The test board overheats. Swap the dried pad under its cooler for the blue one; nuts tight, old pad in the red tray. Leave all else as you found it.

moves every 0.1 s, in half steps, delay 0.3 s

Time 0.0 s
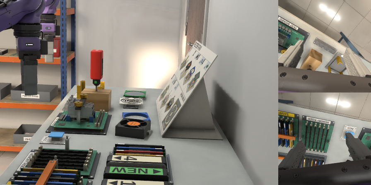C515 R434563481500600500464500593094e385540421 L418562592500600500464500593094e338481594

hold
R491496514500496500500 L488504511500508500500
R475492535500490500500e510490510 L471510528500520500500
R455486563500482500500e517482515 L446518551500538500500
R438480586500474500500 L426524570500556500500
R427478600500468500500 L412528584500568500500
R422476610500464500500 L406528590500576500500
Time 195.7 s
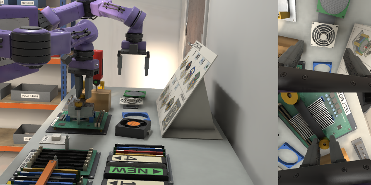C515 R455589567500600500411500546025e435537485 L496578618500600499600500499094e443515682

hold
R500500500500488500510
R500500500500470500500
R500500500500432500500
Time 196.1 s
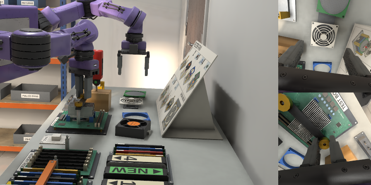C515 R455589567500600500414500551025e435537485 L496578618500600499600500499094e443515682

R500500500500394500500
R499500499500366500500
R500498500500354500500
R499500499501350501500
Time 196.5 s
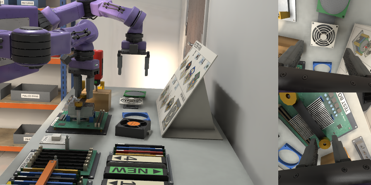C515 R455590567500600500403500524035e435535485 L496578618500600499600500499094e443515682

R500498500501350501500
R500500500500350500500
R500498500500350500500
R500500500500348500500
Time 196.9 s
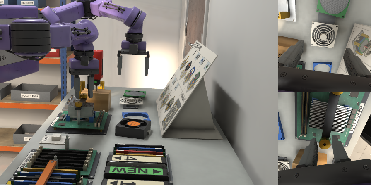C515 R455590567500600500416500446035e435529485 L496578618500600499600500499094e443515682

R500498500500348500500
R500500500500348500500
R499500499500358500500
R499500499500396500500
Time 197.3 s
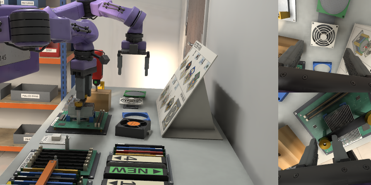C515 R455590567500600500484500401035e435524486 L496578618500600499600500499094e443515682

R500500500501440501500
hold
hold
hold
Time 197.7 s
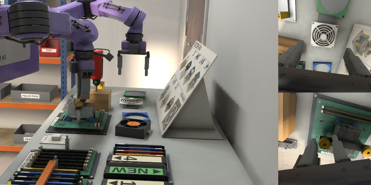C515 R455589567500600500546500411035e434520487 L496578618500600499600500499094e443515682

R499498499500502500480
hold
hold
hold
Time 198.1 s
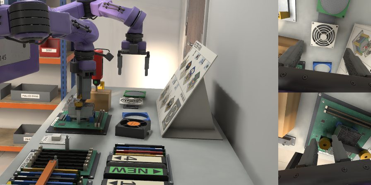C515 R455590567499600500549500413025e434520487 L496578618500600499600500499094e443515682

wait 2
R499498499500516500500
R499498499500538500500
R499500499499576499500
R499500499499610499500
R499500499499636499500
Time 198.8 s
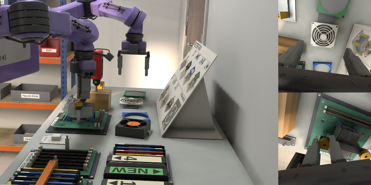C515 R455590567499600500545500411025e434521487 L497578618500600499600500499094e443515682

R499500499499646499500
R500500500500650500500
R499500501500646500500
R499500501500618500500
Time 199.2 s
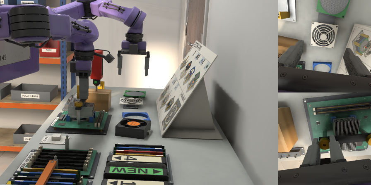C515 R456590567500600500488500401025e434524486 L496578618500600499600500499094e443515682

R499498501500588500500e502526496
R499498501500574500500
R499498501500578500500
R499498501500586500500
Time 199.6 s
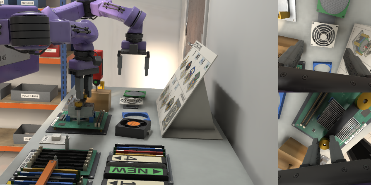C515 R455590566500600500424500436025e435528485 L496578618500600499600500499094e443514682

R499498501500592500500
R499498501500592500500
R499498501500594500500
R499498501500594500500
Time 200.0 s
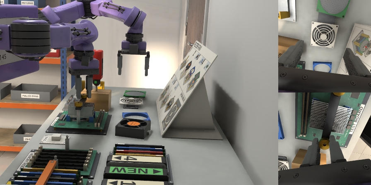C515 R455590566500600500403500474025e435532485 L496578618500600499600500499094e443514682

R499498501500594500500
R499498501500594500500
R500498503500588500500e498548504
R500498500500566500500e497554506
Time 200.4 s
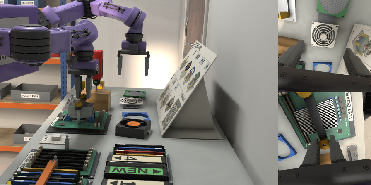C515 R455590566500600500403500525025e435536485 L496578618500600499600500499094e443514682

hold
R500500500501516501500
hold
hold
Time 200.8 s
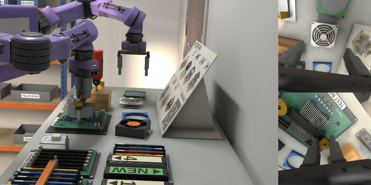C515 R455590567500600500423500564025e435543486 L496578618500600499600500499094e443514682

hold
R500500500500502500511
R500500500500494500500e500508503
R500500500500454500500e500504500
